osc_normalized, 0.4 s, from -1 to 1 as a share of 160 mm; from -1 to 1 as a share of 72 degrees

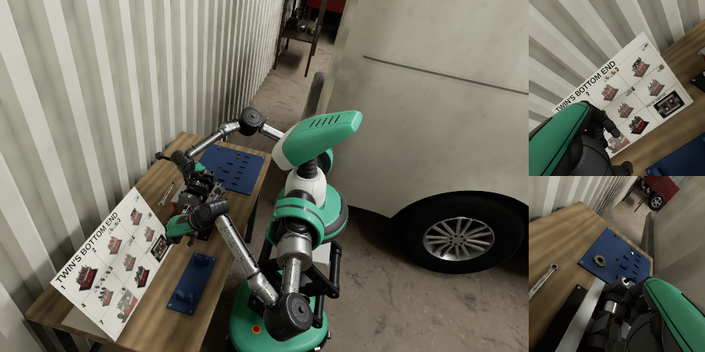R 511 -37 176, 0 -1 -100, -6 -100 1, 2, tips 18 34 106, 18 58 108, 7 45 63, -10 43 56, -22 41 51. L 380 340 282, 0 1 -100, -100 1 0, 22, tips 15 -21 124, 15 -73 125, 6 -43 74, -10 -40 66, -21 -39 60. Base. Camera 96 935 1112, 9 -77 -63, -96 -23 14

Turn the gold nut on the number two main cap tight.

[0.001, 0.000, 0.003, 0.004, 0.003, 0.078, 0.87, -0.004, -0.077, 0.029, -0.013, 0.075, 0.033, 0.000, 0.000, 0.000, 0.000, 0.000, 0.000, 0.000, 0.000, 0.000, 0.000, 0.000, 0.000, 0.000, 0.000, 0.000, 0.54, 0.000, 0.000, 0.000, 0.000, 0.000, 0.000, 0.000, 0.000, 0.000, 0.000, 0.000, 0.000, 0.000, 0.000, 0.000, 0.000, 0.000, 0.000]
